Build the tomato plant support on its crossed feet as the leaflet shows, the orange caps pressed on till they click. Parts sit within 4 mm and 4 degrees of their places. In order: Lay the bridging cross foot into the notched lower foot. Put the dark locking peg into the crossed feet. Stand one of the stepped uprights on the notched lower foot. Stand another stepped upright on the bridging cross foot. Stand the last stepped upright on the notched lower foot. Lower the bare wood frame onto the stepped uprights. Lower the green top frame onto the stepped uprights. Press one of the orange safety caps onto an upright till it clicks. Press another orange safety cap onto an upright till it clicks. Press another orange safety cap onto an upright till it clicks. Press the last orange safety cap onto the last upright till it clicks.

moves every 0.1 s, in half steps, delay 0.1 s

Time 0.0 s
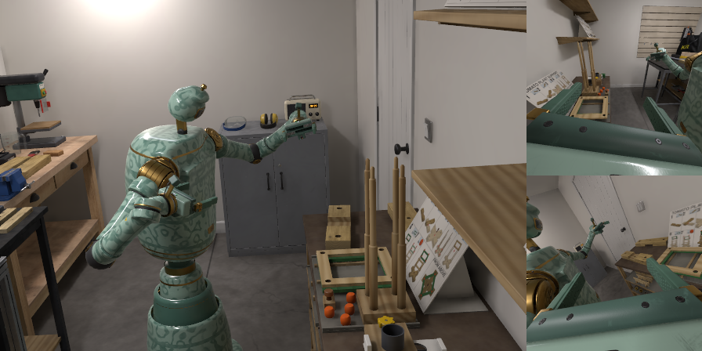C516 R442626650560508580577523440110e360666636 L524615783495507400403521507110e474653864

hold
B500502497
B499507489
B499514477
B498522465
R500498503 B498529454
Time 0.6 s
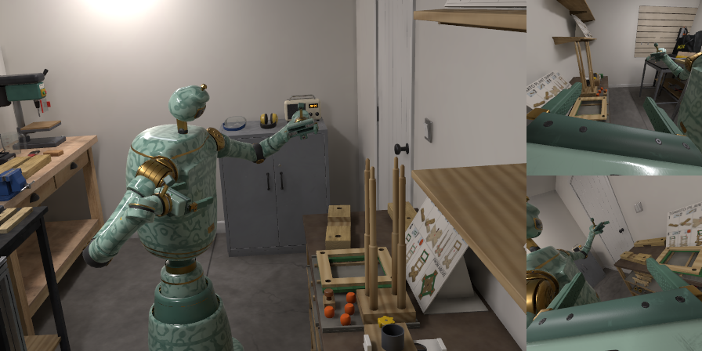C516 R436626652565508576573524436110e354666643 L527615780489507401403521513110e481653864

L500500503 B498535444
B498539436
B498543430
B498547425
B498549421
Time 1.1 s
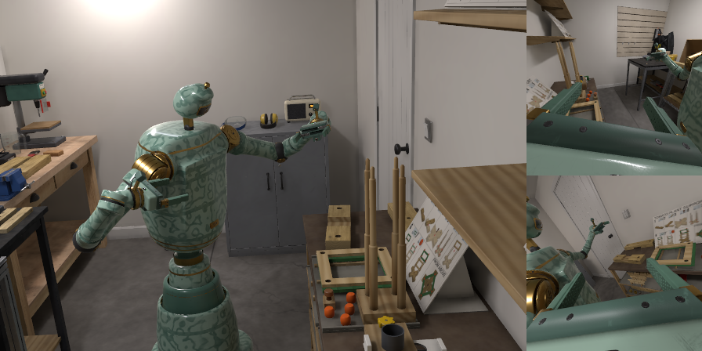C516 R417626666581508558555524420110e335666677 L535615769465507406409521535110e511653861

B498550420
B498549421
B498548423
B498546426
B498542432
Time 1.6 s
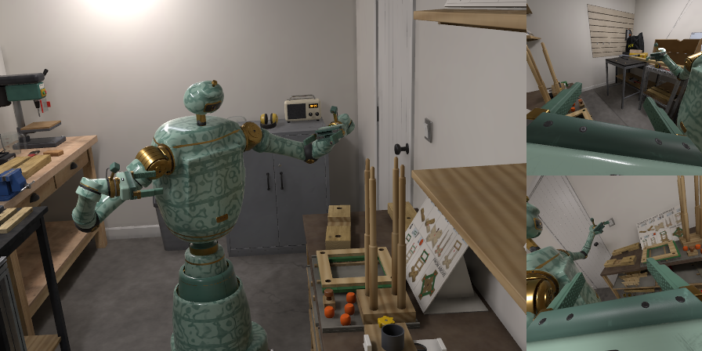C516 R399626688594508533530523408110e323666722 L542615753440507420423521560110e544653848

B498537440
B498532449
B498526458
B498519469
B499512481
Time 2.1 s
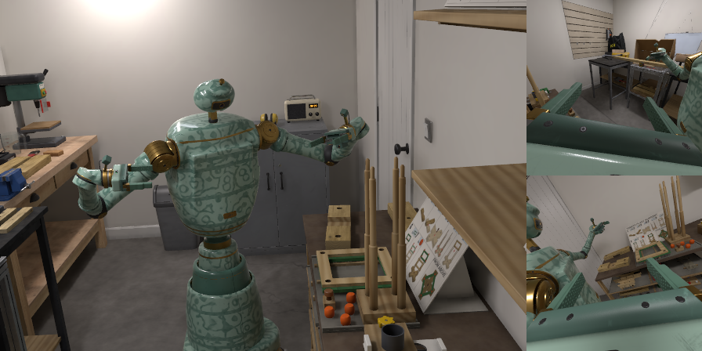C516 R391626703598508516514523404110e322666747 L543616743427507431434521572110e561653837

hold
hold
hold
hold
hold
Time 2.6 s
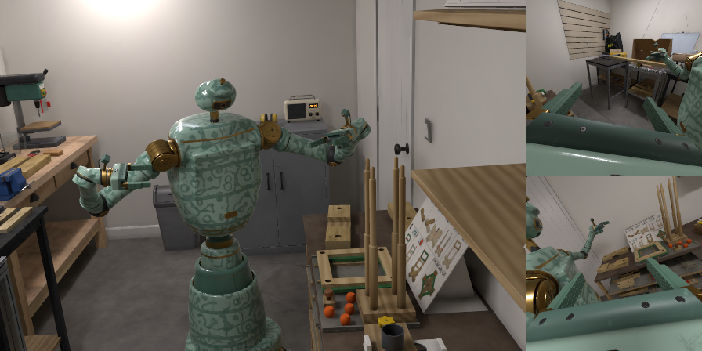C516 R391626705599508514512524404110e323666752 L543615742426507433436521573110e564653834

hold
hold
L518516514503494498500
L538536529509488496500
L556552543512484493500
L567560548514482492500
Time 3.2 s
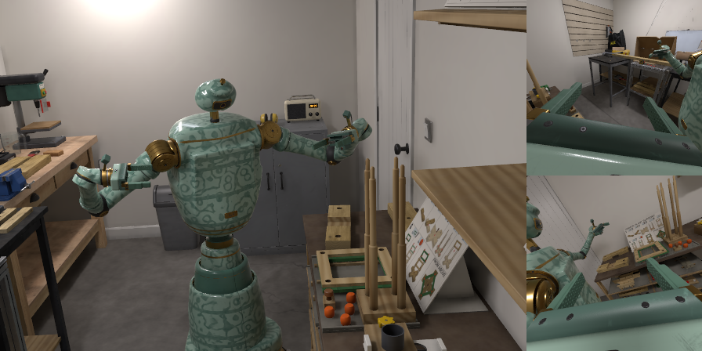C516 R391626705599508514512524404110e323666752 L547619744429510430433520571110e563653840

L571566550517480493500
L572568551519478491500
L572568551520478493500
L574570550518478494500
L573572548518478494500
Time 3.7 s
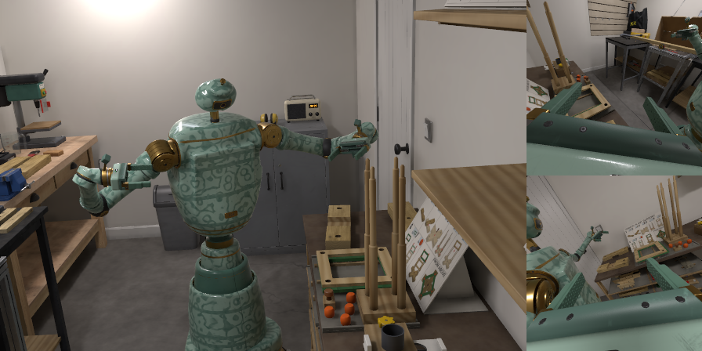C516 R391626705599508514512524404110e323666752 L566636757444525421421515560110e559650856

L574572547520478493500
L574572547521478495500
L574574547519476496500
L573574546519476499500
L573574546519476499500
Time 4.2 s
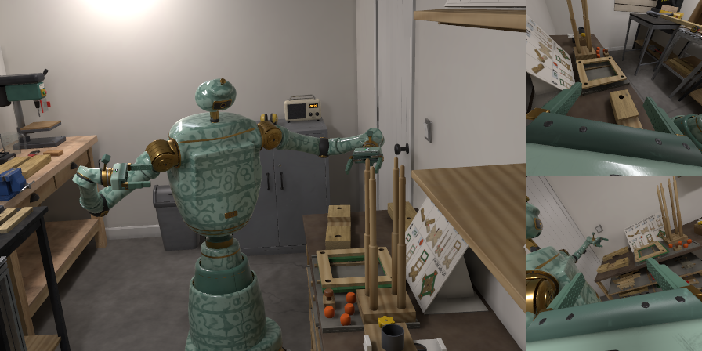C516 R391626705599508514512524404110e323666752 L585655770462541417411510545110e554651864

L573574546519476499500
L571574547519476499500e498502501
L573574546519476499500e502500496
L573572546519476499500e507496492
L576572546520476500500
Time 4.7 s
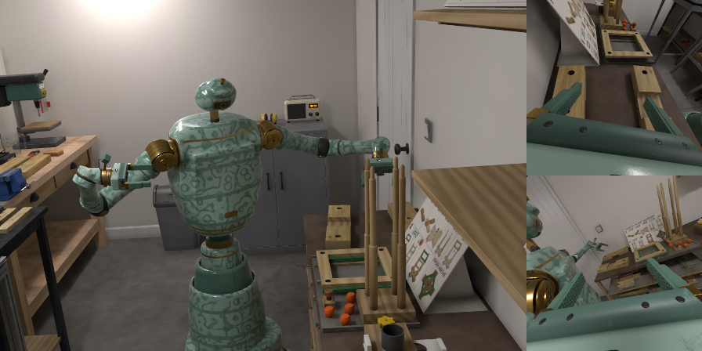C516 R391626705599508514512523404110e323665752 L604674782480554418404505527110e554651865

L576572546520476500500
L574568543520476500500
L568564539518476501500
L555548531514480502500
L537532520510488500500
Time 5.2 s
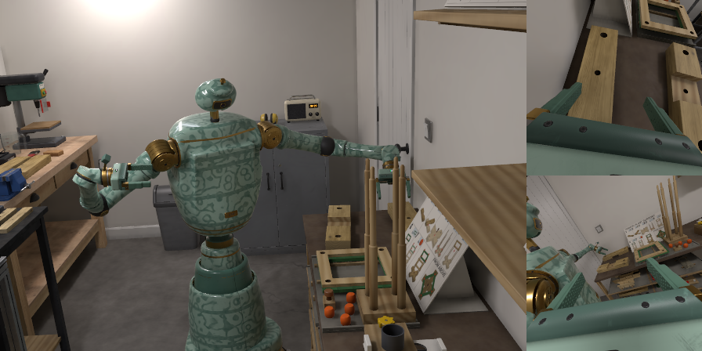C516 R391626705599508514512524404110e323665752 L623692794496567426400501506110e558649859

L519516509
L507506502503498500500
hold
L500498500500498500500
L500498500
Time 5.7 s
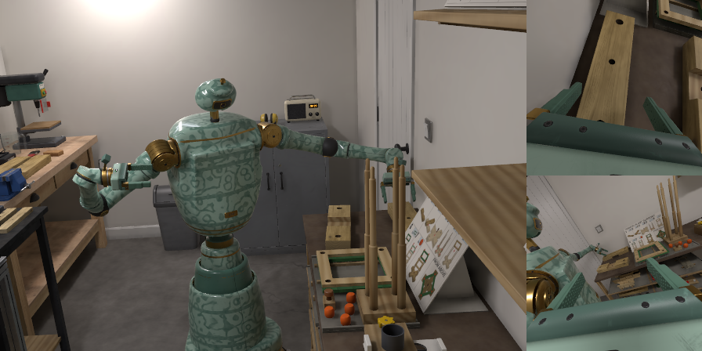C516 R391626705599508514512524404110e323665752 L629697797500571429400500500110e560649855

hold
L500502497
L506512481
L510522463500498500500
L513534456
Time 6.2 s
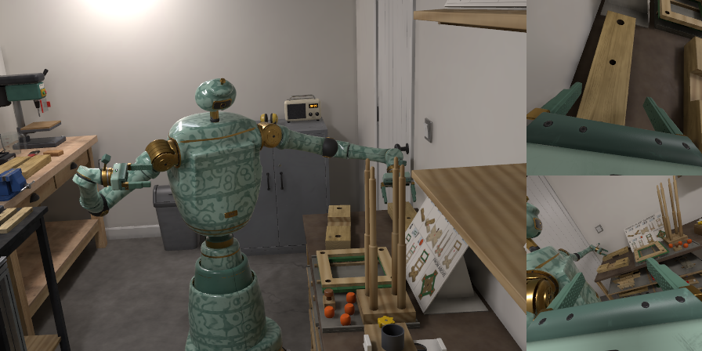C516 R391626705599508514512523404110e323665752 L629698795500571429400500500110e560650854

L510542463
L505544476
L501542492
L500538500
L501532502
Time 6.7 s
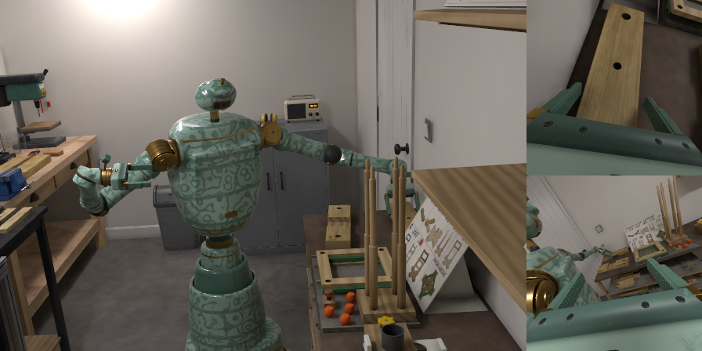C516 R391626705599508514512524404110e323665752 L631709788501571429400500499110e562655842

L500520500
hold
hold
L498498501500500500460
L498498501500500500460
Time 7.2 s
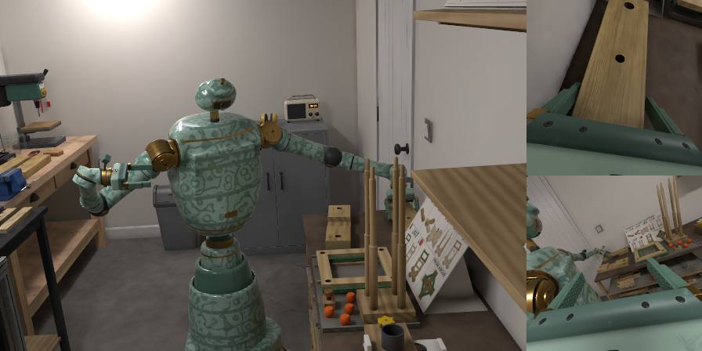C516 R391626705599508514512524404110e323665752 L631713788501571429400500499110e562656839

L500498500500500500460
L500498500500500500490
L500494500500500500490
L498472501500500500490
L497444502
